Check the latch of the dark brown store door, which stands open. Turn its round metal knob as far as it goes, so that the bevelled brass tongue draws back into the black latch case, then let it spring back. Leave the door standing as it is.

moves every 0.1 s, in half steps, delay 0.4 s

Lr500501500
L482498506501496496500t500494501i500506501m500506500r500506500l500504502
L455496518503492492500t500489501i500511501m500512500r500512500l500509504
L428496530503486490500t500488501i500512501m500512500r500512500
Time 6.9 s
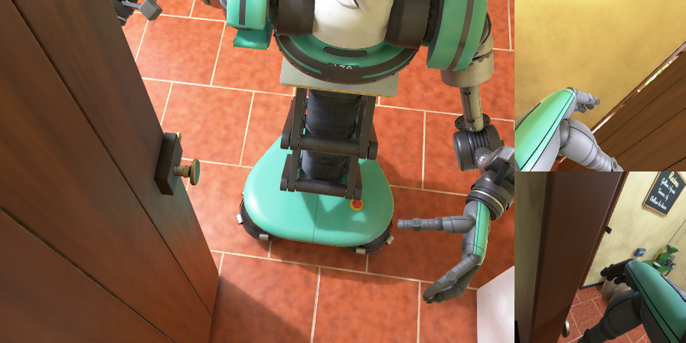C565 R422697380495590458422470445096t515488623i521606624m504606625r487607622l472604602e427698490 L558707310404517476477506597096t515512623i521394624m504394625r487393622l472396602e615771392

L410498541500484487500t500488500i500512500m500512500r500512500l500504502
L402506551494484488500t500495501i500502500m500501500r500506500l501505503
L405514558489484491500t500482500i500509500m500505500r500505500l501506503
L412524561482488497500t500497500i500502500e465526529
L420532564479494501500t500488499i500506500m500505500l500503501e487532543
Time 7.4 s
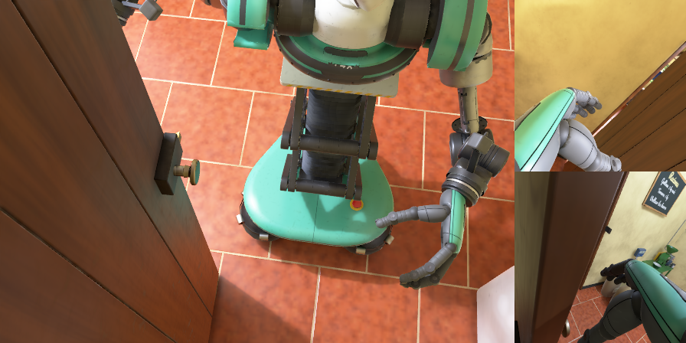C565 R422697380495590458422470445096t515488623i521606624m504606625r487607622l472604602e427698490 L544707315408524468469506595076t515499624i521408626m504407625r488407622l472404606e609771389

L427542568474500505500t500506500i500499500m500502500e501538564
L433548567470506509500t500505500e509542583
L438552563469514511500
L442554559470520512500
L443554554474526510500
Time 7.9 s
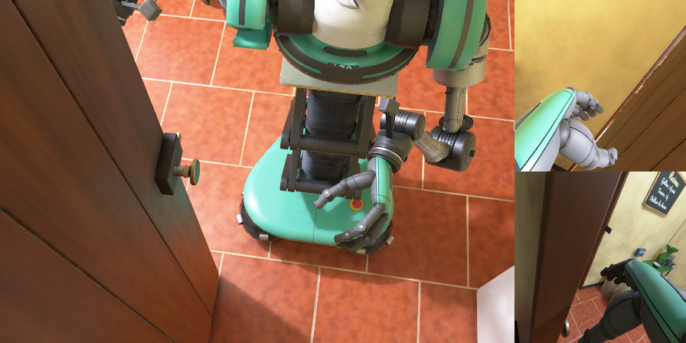C565 R422697380495591458422470445096t515488623i521606624m504606625r487607622l472604602e426698490 L521714331412520456461523589058t515487625i521415626m504412625r488412622l473410609e602778398

L442552551477530510500
L442546546479532507500
L438542541484534505500
L436538537486536502500
L434534532488536499500
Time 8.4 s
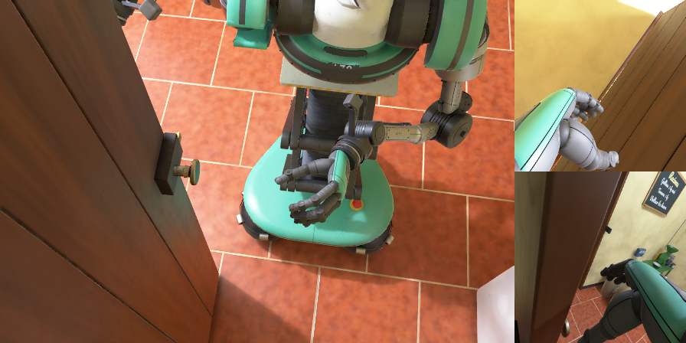C565 R422697380495590458422470445096t515488623i521606624m504606625r487607622l472604602e427698490 L504728348404501471475542587065t515493625i521413626m504413625r488412622l473410609e605785419

L440528525490534497500
L451520518494526495500
L470510509498516496500
L488502503
L497498500500502500500
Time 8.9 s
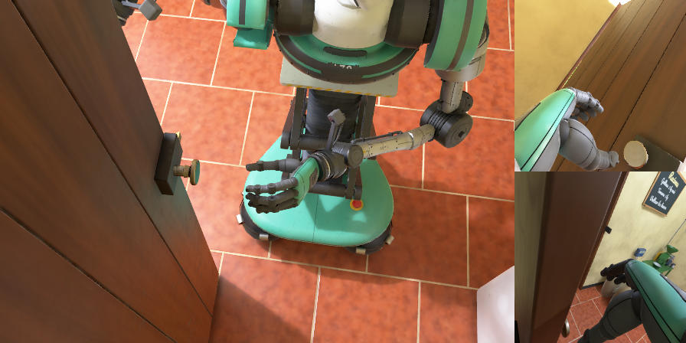C565 R422697380495590458422470445096t515488623i521606624m504606625r487607622l472604602e427698490 L487738359400498503502553585066t515493625i521413626m504413625r488412622l473410609e605784413

hold
hold
L493500499
L479500501
L465500503
L455500506
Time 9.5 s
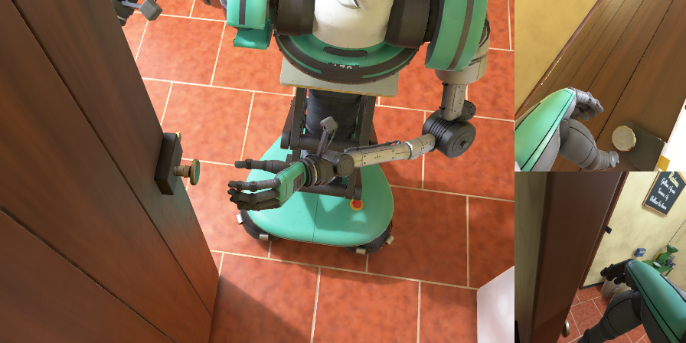C565 R422697380495590458422470445096t515488623i521606624m504606625r487607622l472604602e427698490 L483739361401500510509553584066t515493625i521413626m504413625r488412622l473410609e605782408

L442500506
L428500508t500501500l500501500
L428500508i500499500r500503500l500503500
L437500507t500491500i500505500m500503500r500506500l500504500e442494500
L452498506t500499500i500502500r500502500
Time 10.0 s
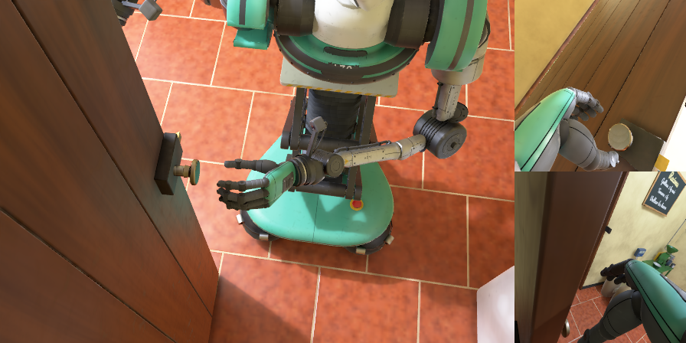C565 R422697380495590458422470445096t515488623i521606624m504606625r487607622l472604602e427698490 L475740361401500510509554584066t515493625i521413626m504413625r488412622l473410609e595783408

L466498504t500497500i500504500m500505500r500504500l500503500
L478500503t500497500i500504500m500505500r500505500l500505500
L484500501t500497500m500505500
L490500500t500497500i500504500m500504500
Li500502500m500501500
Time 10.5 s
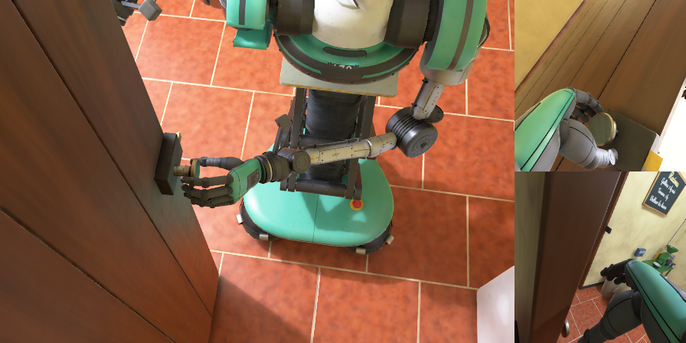C565 R422697380495591458422470445096t515488623i521606624m504606625r487607622l472604602e427698490 L458739363401500510509554584059t515490625i521416626m504415625r488416622l473415609e580782409

Lt501489498i500506499m500503499
L503498500t500498500i500501500m500501500
Lt500496500i500505500m500505500r500505500l500506500
Lt499497500i500505500
Lm500505500r500505500l500505500
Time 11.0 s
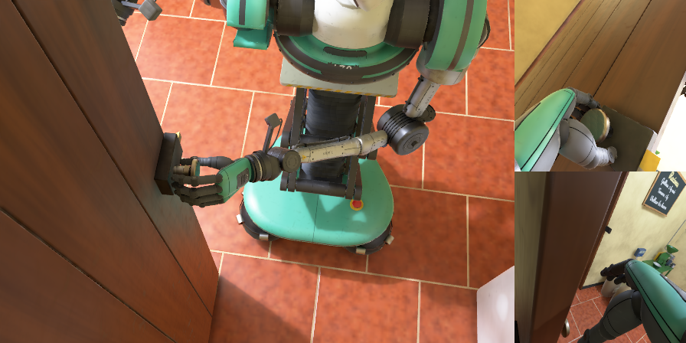C565 R422697380495590458422470445096t515488623i521606624m504606625r487607622l472604602e427698490 L455740363401500510509554584051t515487625i521421626m504421625r488421622l473419609e578781410

Lt500496500i500505500m500505500r500505500l500505500
Lt500496500i500505500m500505500r500505500l500505500
Li500505500m500505500r500505500l500505500
Lt500501500i500505500m500505500r500505500l500505500
Li500505500m500505500r500505500l500505500
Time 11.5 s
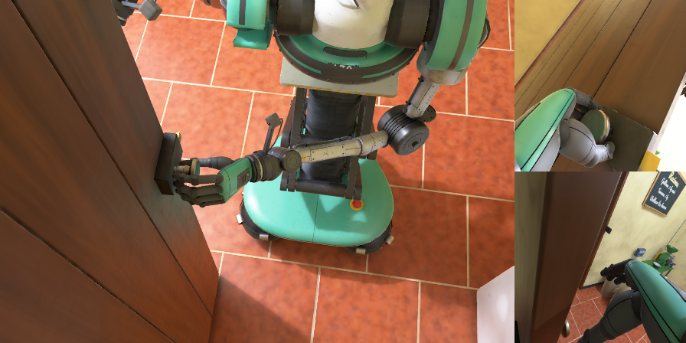C565 R422697380495590458422470445096t515488623i521606624m504606625r487607622l472604602e427698490 L455739363401500510509554584036t515479624i521428625m504427625r488426622l473425609e578781410

Li500499500m500505500r500505500l500505500
Li500499500m500505500r500505500l500505500
Lm500505500r500505500l500505500
Lm500505500r500505500l500505500
Lm500505500r500505500l500505500
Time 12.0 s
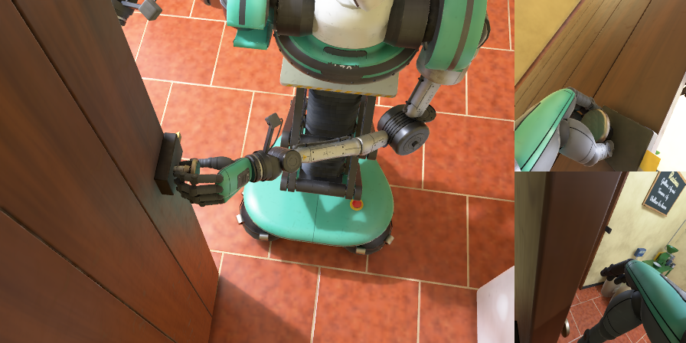C565 R422697380495590458422470445096t515488623i521606624m504606625r487607622l472604602e427698490 L455739363401500510509554584029t515479624i521434626m504435625r488434622l473433609e578781410

Lm500505500r500505500l500505500
Lt501492499i500504499m500502499r500502500l500501500
Lt501481496i500510498m500503498l500499500
Lt502475493i500513496m500505497r500499500
Lt502475492i499513496m500507496
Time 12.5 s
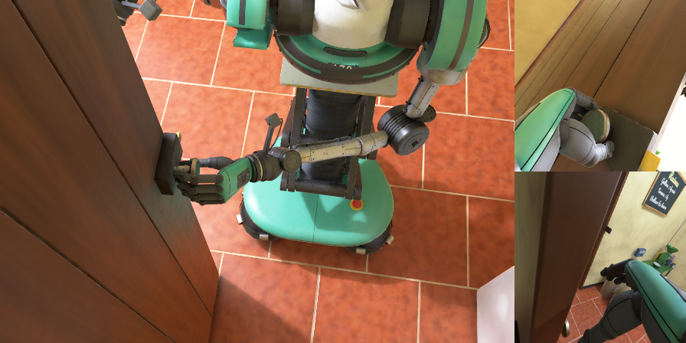C565 R422697380495590458422470445096t515488623i521606624m504606625r487607622l472604602e427698490 L455740363401500510509554584027t515479624i521433626m504442626r488442622l472441609e578781410

L500498500508500499500t502477493i499514496m501508496e508496483
L500498500522502497500t502475491i499515495m501509495
L500496500538502497500t502478493i499514496m501508496e525482441
L500496500552502495500t503476492i499515495m500509496
L501498498561502494500t504473490i499516494m500510495e514474440
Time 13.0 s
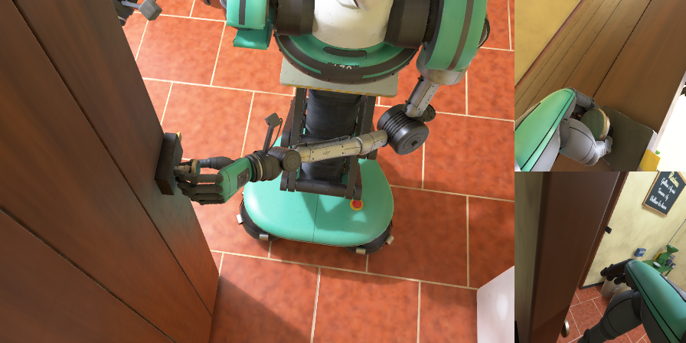C565 R422697380495590458422470445096t515488623i521606624m504606625r487607622l472604602e427698490 L455740364400500510508553584016t516470622i521436624m504443625r488443622l472441609e578781410

L500498500563504493500t504471489i499517494m501511495
L500498500565504492500e500472452
L497500500563504491500e498466448
L497500500556504493500e498462448
L497500500549504495500e499468456
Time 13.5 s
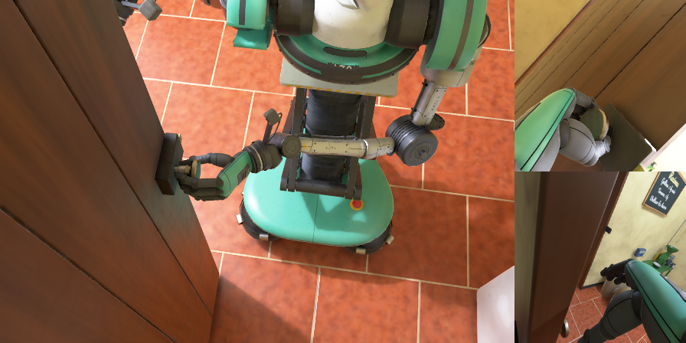C565 R422697380495590458422470445096t515488623i521606624m504606625r487607622l472604602e426698490 L455740363400499509509513599014t514470622i522438624m503443624r488443622l472441609e581777399

L498500499541506496500e501470460
L498500499532506497500t505473490m500512494e499478472
L498500499521504499500
Lt509473491
hold
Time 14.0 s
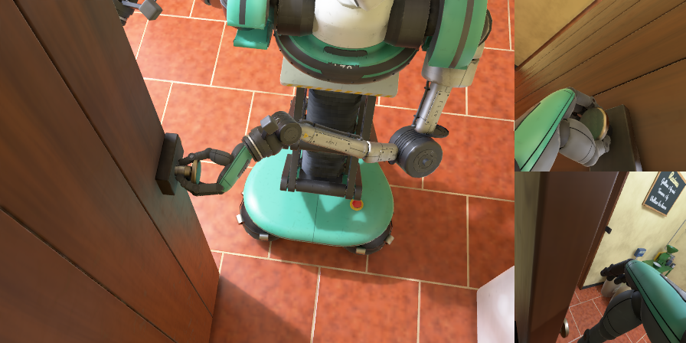C565 R422697380495590458422470445096t515488623i521606624m504606625r487607622l472604602e427698490 L455740363400501508508464593014t514469622i523437624m504442625r488443622l472441609e580769388

hold
Lt507481494i498512496m501508496
Lt502494499i499504499m500502499
Lt500501500i500499500m500499500r500499500l500499500
L500502497503502502500t500501500i500499500m500498500r500498500l500498500
Lt500501500i500499500m500498500r500497500l500497500
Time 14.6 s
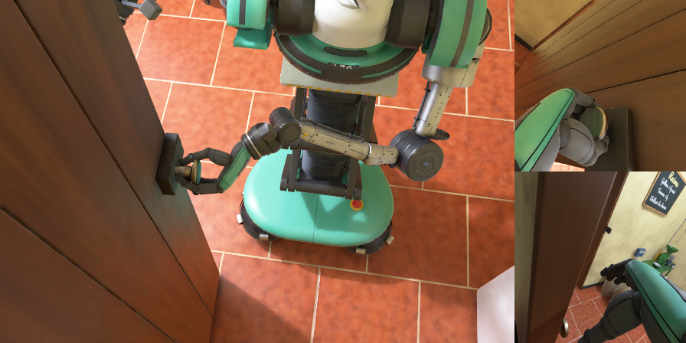C565 R422697380495590458422470445096t515488623i521606624m504606625r487607622l472604602e427698490 L455739364400501509508454588013t512468621i523437624m503443624r488443622l472441609e579768386

Lt501501500i500498500m500497501r500497500l500497500
Lt501506501i500493501m500490501r500492500l500492500
Lt503515502i499486502m500481501r500482500l501486501
L500500500t504522502i498482502m500473500r500483500l498479501
Lt503515501i499487500m501476499l500483500
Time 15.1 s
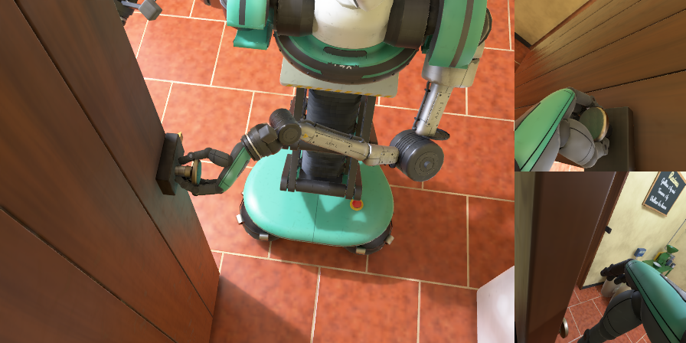C565 R422697380495590458422470445096t515488623i521606624m504606625r487607622l472604602e426698490 L455740363400500510509453588019t511472622i523435624m503441624r488440622l472438609e579768386

Lt502505501i498491500m501490500r500491500l500490499
Li499498499m501501500
L504498501t500501500i499498500m500502501r500493500l500496499
L517498498t500507500i500494500m500495501r500490500l500492498
L534500496t500513499i500488500m500488500r500486500l500489496e532500492
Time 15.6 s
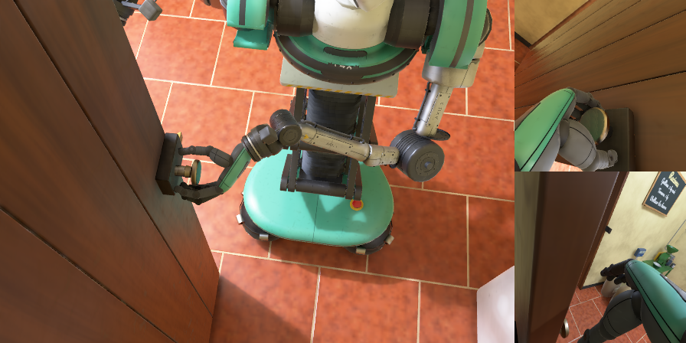C565 R422697380495590458422470445096t515488623i521606624m504606625r487607622l472604602e427698490 L455740363401500510509452588064t515492624i522415625m504411624r488421622l472415610e580768386

L556500493t500513500i500488500m500488500r500487500l500490496e555504492
L576498493e571506497
L590500492e584506502
L593500491e590502504
L587500492e589496506
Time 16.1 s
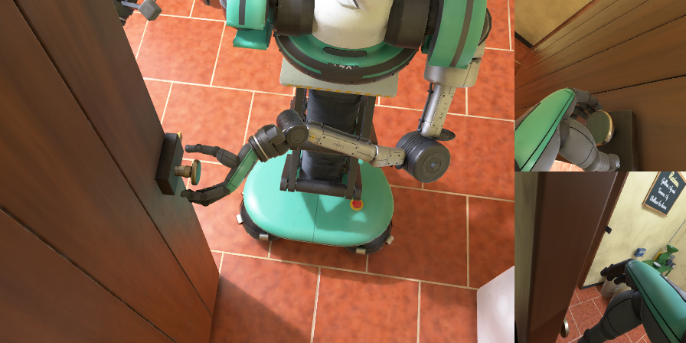C565 R422697380495590458422470445096t515488623i521606624m504606625r487607622l472604602e427698490 L462740363401500510509452587084t515502624i521404625m504404625r487403622l472404606e586769385

L576498493
L558498494
L536500495
L517500498
hold
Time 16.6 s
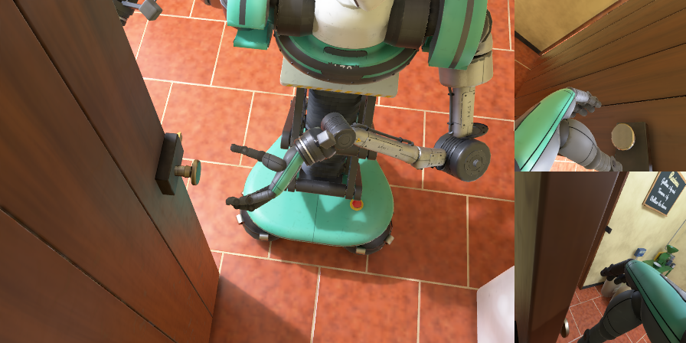C565 R422697380495590458422470445096t515488623i521606624m504606625r487607622l472604602e427698490 L485739360400500510509452587090t515506624i521401625m504401625r487400622l472401605e609769387

hold
hold
hold
hold
hold
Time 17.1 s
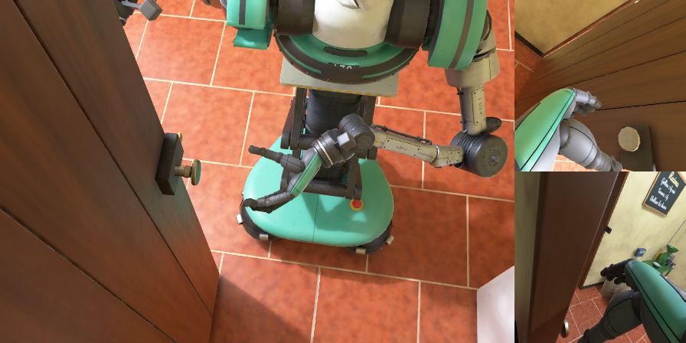C565 R422697380495590458422470445096t515488623i521606624m504606625r487607622l472604602e427698490 L490740360401500510509452587090t515506624i521401625m504401625r487400622l472401605e614768388

hold
hold
hold
hold
hold
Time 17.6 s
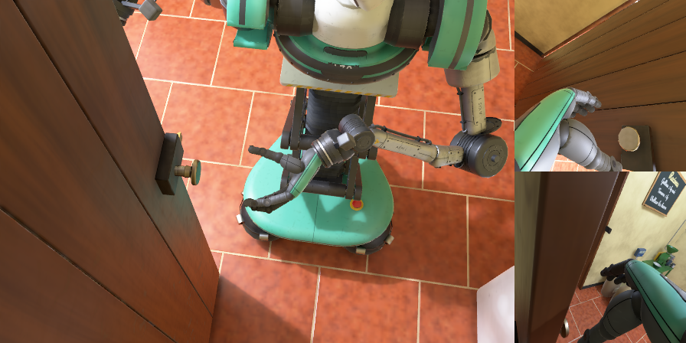C565 R422697380495590458422470445096t515488623i521606624m504606625r487607622l472604602e427698490 L490740360401500510509452587090t515506624i521401625m504401625r487400622l472401605e614768388

hold
hold
hold
hold
hold
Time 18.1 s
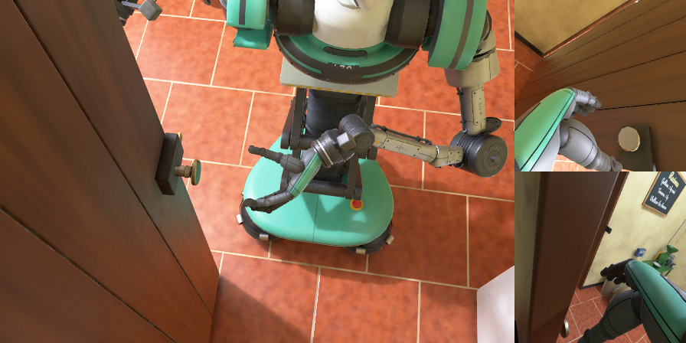C565 R422697380495590458422470445096t515488623i521606624m504606625r487607622l472604602e427698490 L490740360401500510509452587090t515506624i521401625m504401625r487400622l472401605e614768388

done
